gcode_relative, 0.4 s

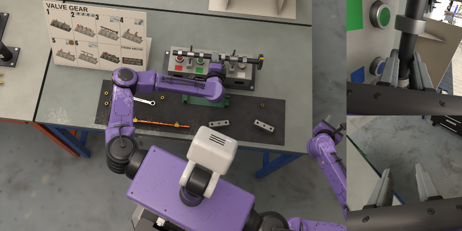R 596 -384 114, 79 -21 -57, -26 -97 0, 39. L 633 157 136, 85 33 -42, 39 14 91, 22. Base. Camera -54 6 1448, 28 14 -95, 45 -89 0

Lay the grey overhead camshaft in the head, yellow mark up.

T2 G91 G1 X0.0 Y0.0 Z-9.1 A-0.1 B0.1 C0.1 S0.0
